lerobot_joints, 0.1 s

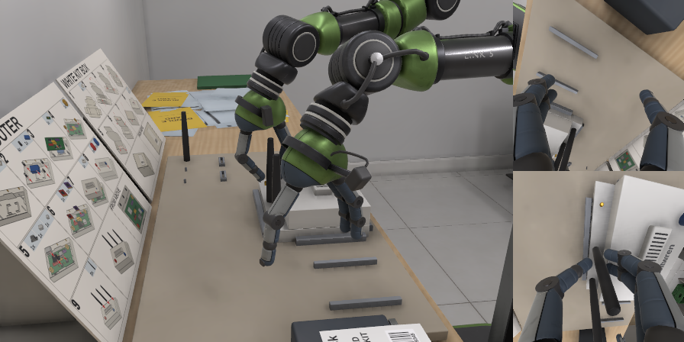R joints -27 13 72 -10 -54 -161, 534 -5 103, -13 -3 -99, -97 -20 13, 16, tips 0 -17 145, 12 16 146, -12 16 146. L joints 1 -2 90 -19 -52 -149, 511 257 108, 0 0 -100, 91 42 0, 122, tips 0 70 145, 12 -69 146, -12 -69 146. Torso joints 776. Base. Camera 643 804 435, -10 -92 -38, -99 11 -1
{"right_j1.pos": -26.7, "right_j2.pos": 13.3, "right_j3.pos": 71.8, "right_j4.pos": -9.9, "right_j5.pos": -53.9, "right_j6.pos": -161.5, "right_grip.pos": 13, "right_thumb_x.pos": 0.0, "right_thumb_y.pos": -17.3, "right_thumb_z.pos": 145.5, "right_index_x.pos": 11.5, "right_index_y.pos": 16.2, "right_index_z.pos": 146.5, "right_middle_x.pos": -11.5, "right_middle_y.pos": 16.2, "right_middle_z.pos": 146.3, "left_j1.pos": 1.0, "left_j2.pos": -2.1, "left_j3.pos": 90.2, "left_j4.pos": -19.1, "left_j5.pos": -52.1, "left_j6.pos": -149.3, "left_grip.pos": 97, "left_thumb_x.pos": 0.0, "left_thumb_y.pos": 70.5, "left_thumb_z.pos": 145.3, "left_index_x.pos": 11.5, "left_index_y.pos": -68.9, "left_index_z.pos": 146.5, "left_middle_x.pos": -11.5, "left_middle_y.pos": -69.0, "left_middle_z.pos": 146.4, "t1.pos": 775.8, "forward.pos": 0.0, "left.pos": 0.0, "turn_left.pos": 0.0}

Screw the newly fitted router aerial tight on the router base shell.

{"right_j1.pos": -27.1, "right_j2.pos": 13.7, "right_j3.pos": 71.4, "right_j4.pos": -12.3, "right_j5.pos": -54.7, "right_j6.pos": -156.7, "right_grip.pos": 6, "right_thumb_x.pos": 0.0, "right_thumb_y.pos": -12.7, "right_thumb_z.pos": 145.5, "right_index_x.pos": 11.5, "right_index_y.pos": 11.4, "right_index_z.pos": 146.5, "right_middle_x.pos": -11.5, "right_middle_y.pos": 12.3, "right_middle_z.pos": 146.3, "left_j1.pos": 1.0, "left_j2.pos": -2.1, "left_j3.pos": 90.2, "left_j4.pos": -19.1, "left_j5.pos": -52.1, "left_j6.pos": -149.3, "left_grip.pos": 97, "left_thumb_x.pos": 0.0, "left_thumb_y.pos": 70.2, "left_thumb_z.pos": 145.4, "left_index_x.pos": 11.5, "left_index_y.pos": -68.8, "left_index_z.pos": 147.3, "left_middle_x.pos": -11.5, "left_middle_y.pos": -69.0, "left_middle_z.pos": 146.3, "t1.pos": 775.7, "forward.pos": 0.0, "left.pos": 0.0, "turn_left.pos": 0.0}
